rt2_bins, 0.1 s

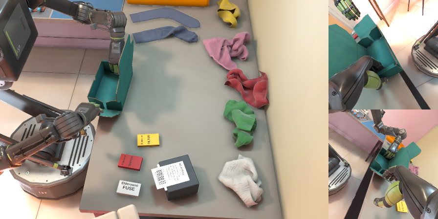R 383 -269 879, 2 14 -99, 12 98 15, 71, tips 15 4 124, 21 89 125, 4 91 125, -12 91 121, -28 96 107. L 422 99 791, 1 14 -99, 0 99 14, 5, tips 16 -41 123, 23 -59 126, 5 -64 123, -12 -63 121, -27 -75 109. Base. Camera 699 -933 1853, -3 61 -79, 100 6 0

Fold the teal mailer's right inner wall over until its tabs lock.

0 128 128 117 131 126 127 113 128 126 128 128 127 128 128 125 128 128 126 128 128 131 128 128 128 128 128 128 128 255 128 128 128 128 128 128 128 128 128 128 128 128 128 128 128 128 128 128
